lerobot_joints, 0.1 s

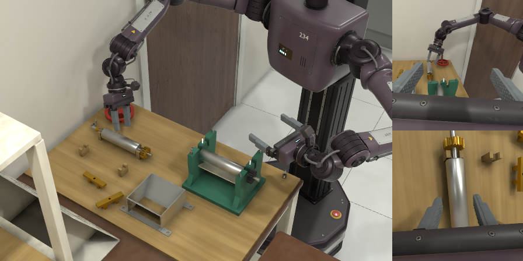R joints 106 49 -132 70 -39 35 -164, 628 -323 99, 23 41 -88, 91 24 34, 49. L joints 64 67 -47 86 -66 70 -136, 500 222 376, -6 -100 -7, -100 5 6, 110. Torso joints 669. Base. Camera 1428 953 1432, -49 -55 -67, -75 67 0
{"right_j1.pos": 105.8, "right_j2.pos": 48.7, "right_j3.pos": -131.6, "right_j4.pos": 69.9, "right_j5.pos": -38.7, "right_j6.pos": 35.1, "right_j7.pos": -164.0, "right_grip.pos": 45, "left_j1.pos": 63.7, "left_j2.pos": 67.2, "left_j3.pos": -46.6, "left_j4.pos": 85.8, "left_j5.pos": -66.3, "left_j6.pos": 69.9, "left_j7.pos": -136.0, "left_grip.pos": 100, "t1.pos": 669.5, "forward.pos": 0.0, "left.pos": 0.0, "turn_left.pos": 0.0}

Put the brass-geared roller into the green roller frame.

{"right_j1.pos": 101.7, "right_j2.pos": 46.4, "right_j3.pos": -130.7, "right_j4.pos": 67.7, "right_j5.pos": -36.1, "right_j6.pos": 34.2, "right_j7.pos": -163.0, "right_grip.pos": 45, "left_j1.pos": 63.8, "left_j2.pos": 67.2, "left_j3.pos": -46.6, "left_j4.pos": 85.8, "left_j5.pos": -66.3, "left_j6.pos": 69.9, "left_j7.pos": -136.0, "left_grip.pos": 100, "t1.pos": 669.4, "forward.pos": 0.0, "left.pos": 0.0, "turn_left.pos": 0.0}
